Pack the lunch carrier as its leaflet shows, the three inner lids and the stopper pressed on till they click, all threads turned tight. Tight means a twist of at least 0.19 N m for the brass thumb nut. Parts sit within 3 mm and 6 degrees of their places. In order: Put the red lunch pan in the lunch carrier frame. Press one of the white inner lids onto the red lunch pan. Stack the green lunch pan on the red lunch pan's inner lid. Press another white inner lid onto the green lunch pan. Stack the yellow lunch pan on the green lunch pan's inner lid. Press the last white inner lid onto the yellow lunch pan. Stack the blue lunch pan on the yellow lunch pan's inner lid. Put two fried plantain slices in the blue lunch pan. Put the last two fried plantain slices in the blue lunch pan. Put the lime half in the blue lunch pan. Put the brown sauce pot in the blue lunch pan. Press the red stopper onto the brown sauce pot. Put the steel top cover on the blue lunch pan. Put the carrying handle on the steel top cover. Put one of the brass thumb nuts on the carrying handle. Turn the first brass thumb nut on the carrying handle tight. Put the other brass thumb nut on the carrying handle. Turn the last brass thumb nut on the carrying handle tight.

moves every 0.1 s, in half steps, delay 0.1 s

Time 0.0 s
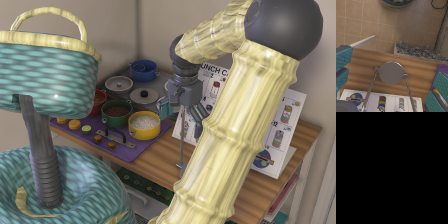C536 R515699514500600500424500565112e545577417

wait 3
R500502500e500490507
Re500484512
Re499480514
Re499478517
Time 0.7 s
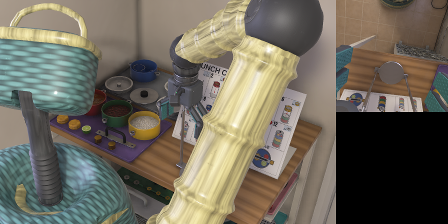C536 R515699514500600500424500566112e545575419

Re500474519
Re499474522
Re499472522
Re498470524
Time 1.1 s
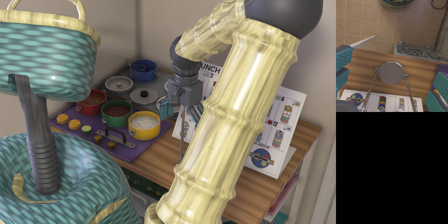C536 R515699514500600500424500566112e544568424

Re497468525
Re497470525
Re497472525
R500500500e497472525
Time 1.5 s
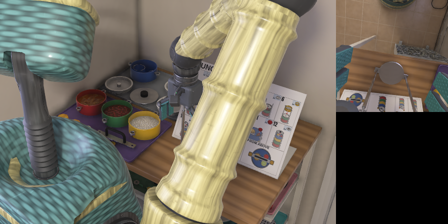C536 R515699514500600500424500566112e544563428

Re497472525
Re496474524
Re496478521
Re496482516
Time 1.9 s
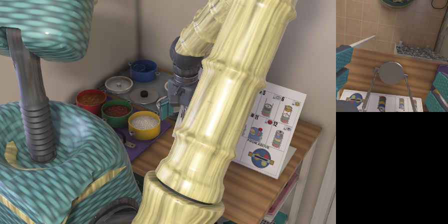C536 R515700514500600500424500566112e543557434

Re497484514
R500498500e497488511
Re499490505
R500498500
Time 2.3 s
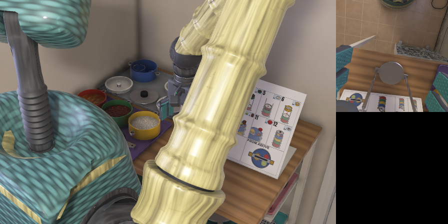C536 R515699514500600500424500565112e543554437

hold
hold
R502498499
R516494488500504500500
R537492476500506500500
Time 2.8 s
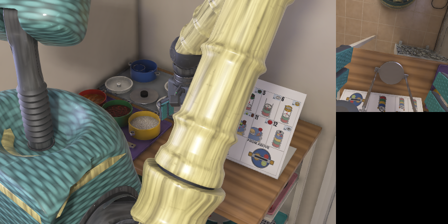C536 R516699514500600500424500565112e543554437

R563490457500510500500
R587492443500514500500e544486441
R603492434500518500500e554486430
R609494430500520500500e551488425
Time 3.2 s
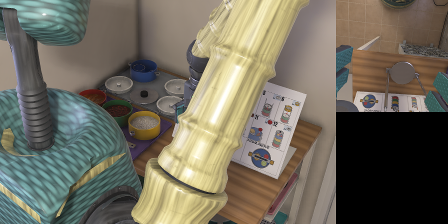C536 R528698506500600500430500571112e549551428

R611496429499518498500e547490423
R611496429499518498500e544494422
R612496426499520498500e543496423
R615496427499520498500e540498422
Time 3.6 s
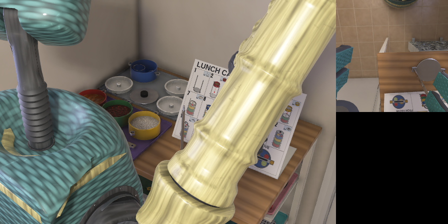C536 R552697490499600501440499580112e560549411

R615496427499518498500e538500424
R613496428499518498500e535504426
R611496429499520498500e533506427
R613498428498520497500e530510429
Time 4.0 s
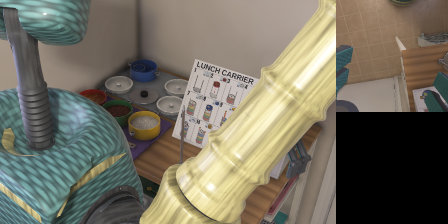C536 R576696474499600501452499588112e570550393

R613496428498520497500e528512430
R613496428499518498500
R604498433499518498500
R592498443499516498500e517512455
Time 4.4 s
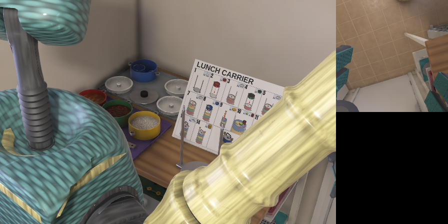C536 R600696458499600501465499594112e578553376

R568496457498512497500e514510466
R544498472498508497500e507506480
R522498487e501502495
Re498500504
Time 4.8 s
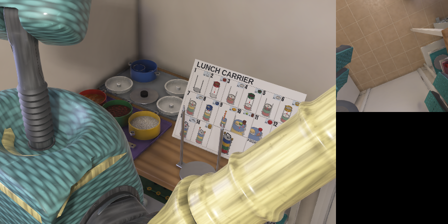C536 R616696448500600501475499597112e581556367

hold
hold
hold
hold
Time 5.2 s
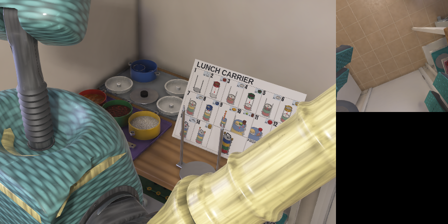C536 R616696448500600500475500597112e581556367

B500500502
B499500506
B497500513
B495500520
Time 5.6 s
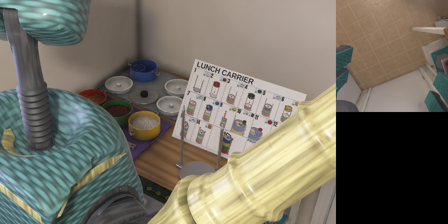C536 R616696449500600500474500597112e581556368

R497498502 B494500527
B492500534
B491500541
R499500503 B490500547
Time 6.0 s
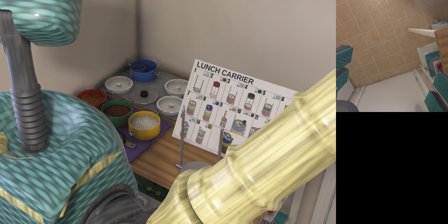C536 R609696460500600500467500594112e581556377

B488499552
B486499558
R496498500 B486499563
B485499567
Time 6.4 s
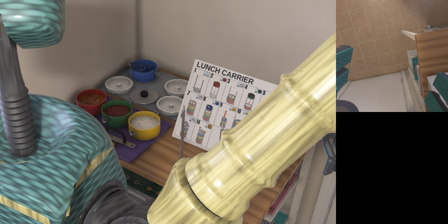C536 R594696482500600500452500588112e578556395

B484499571
B483499575
B482499578
R497498499 B481499580
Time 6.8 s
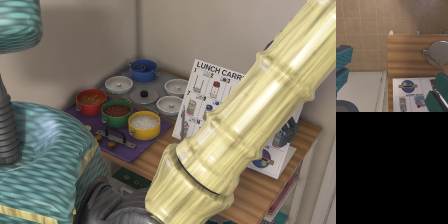C536 R567696506500600500435500576112e571556418

B481499582
B481498584
R498500501 B481498585
B481498584
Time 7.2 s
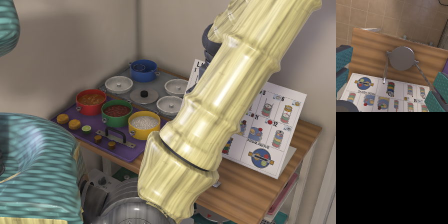C536 R531696527500600500418500557112e556556442

B481498583
B481498583
B482498581
B482498579
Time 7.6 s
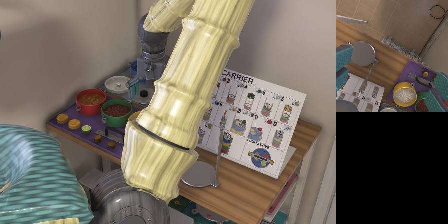C536 R489696538500600500406500535112e534556463

B482498576
B483499573
B484499569
R502498499 B485499565
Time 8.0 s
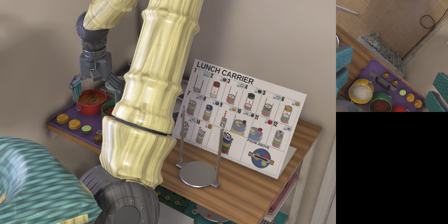C536 R450696538500600500401500512112e511556476

B487499561
B488499556
R500500500 B489499550
R502500499 B490499544
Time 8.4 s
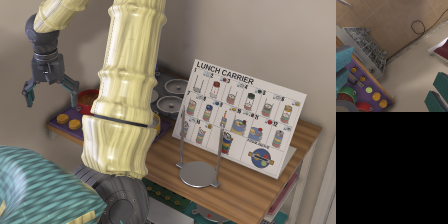C536 R419696532500600500400500494112e491556482

B491499538
B493499532
B495499525
R500500500 B496499518
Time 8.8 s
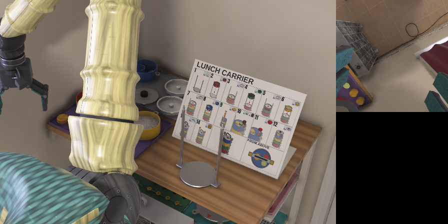C536 R399696525500600501402500481112e476556485

R503500501 B497499511
B500499504
B505499498
B512499492
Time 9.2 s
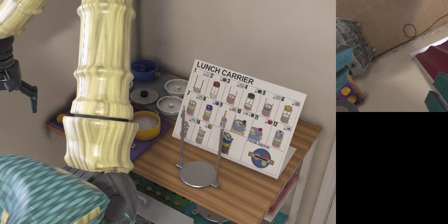C536 R396696523500600501402500478112e474556485

B520499488
B527499485
B534499482
B541499477
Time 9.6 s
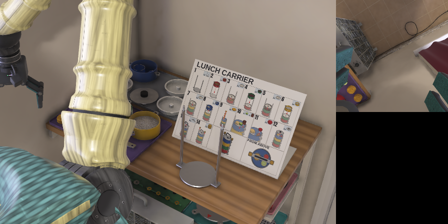C536 R398696531500600501401500483112e475556489

R501500502 B548499472
B553498468
B558498463
B562498462
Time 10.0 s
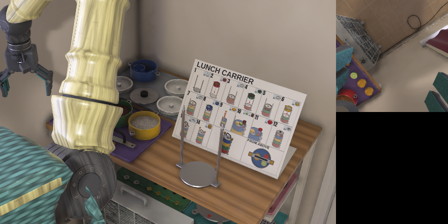C536 R402696549500600501400500492112e475556500

B565498459
B566498457
R500500500 B567498456
B568498455
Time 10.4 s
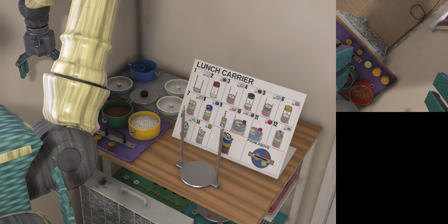C536 R410696573500600501400500505112e476556515

B567498454
B565498455
B562498457
B558498459
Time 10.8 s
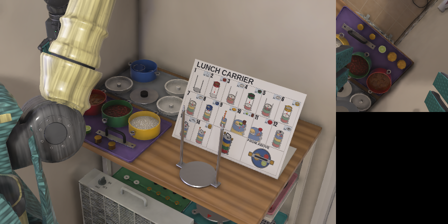C536 R421696597500600500402500519112e479556530

B553498463
B549498467
B543499471
B536499476
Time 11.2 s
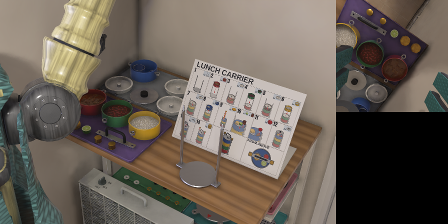C536 R434696615500600500405500530112e483556542

R498498497 B528499480
R498496497500500500500 B521499485
R497496495 B513500491
hold
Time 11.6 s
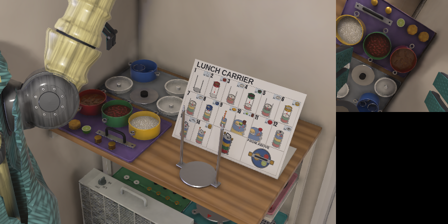C536 R442696625500600500407500536112e486556549

hold
hold
hold
hold
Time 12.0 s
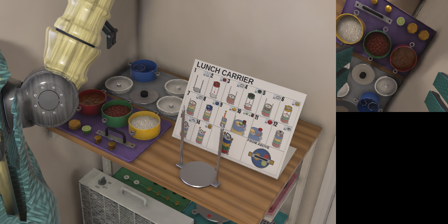C536 R441696626500600500407500536112e486556550

hold
hold
hold
hold
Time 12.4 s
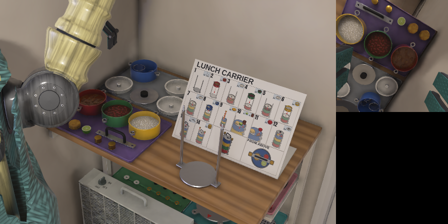C536 R442696626500600500407500536112e486556549

hold
hold
Re471486499
Re442472500
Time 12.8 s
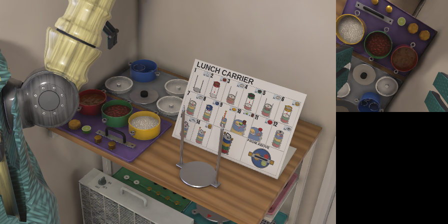C536 R442696625500600500407500537112e484555549

Re432468499
Re433472501
Re433476501
R500500500e433480501
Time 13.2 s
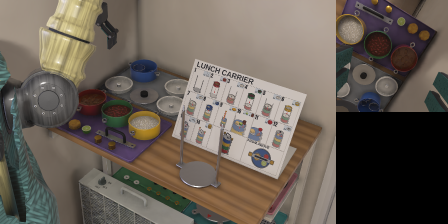C536 R442696625500600500407500537112e469548549

Re436482501
Re438484502
Re438488502
Re440490501
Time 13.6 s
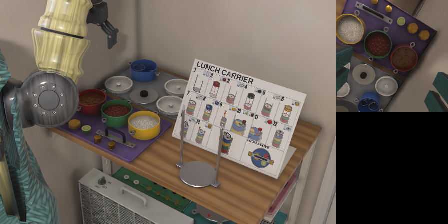C536 R442696625500600500407500537112e459546549

R500500500e459494501
Re484498500
hold
hold
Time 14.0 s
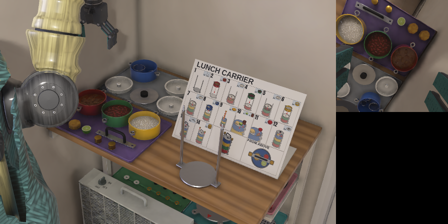C536 R442696625500600500407500537112e451544550

hold
R495508503500506500500
R488522507500514500500
R482544513500524500500
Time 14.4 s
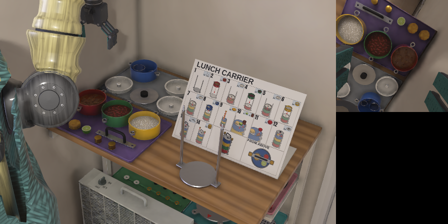C536 R442697626500600500408500540112e449546552

R478566518500534500486
R469588523500546500500
R465604528500552500475
R464612529501554502500
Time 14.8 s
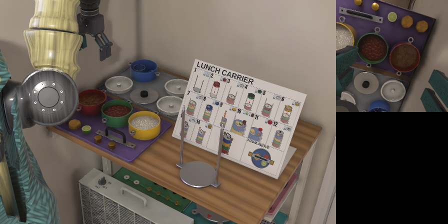C536 R437710629500600500420500560098e440552562

R464612526501554502493
R469600523503550501500
R475584520502542499500
R480562514502530499500
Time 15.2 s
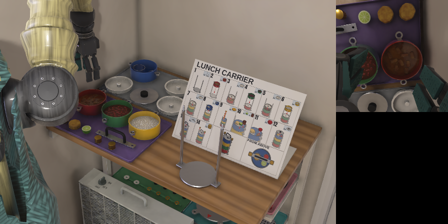C536 R430734635500600499450500586080e426569580

R487540510501518502500
R495518503501510502500
R500504500
hold
